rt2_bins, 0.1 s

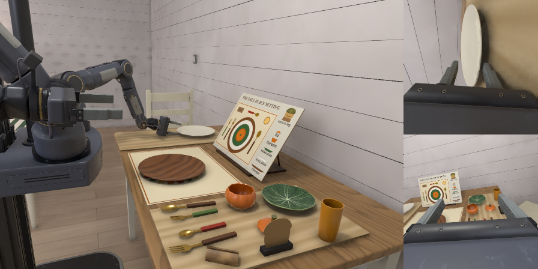R 194 -409 365, 99 7 -7, 7 -99 -10, 110. L 623 490 48, 96 6 -26, -26 -2 -97, 50. Base. Camera 155 -1030 478, 37 89 -28, 93 -37 4

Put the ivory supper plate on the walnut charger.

0 128 128 128 128 128 128 0 132 128 128 128 128 128 139 128 128 128
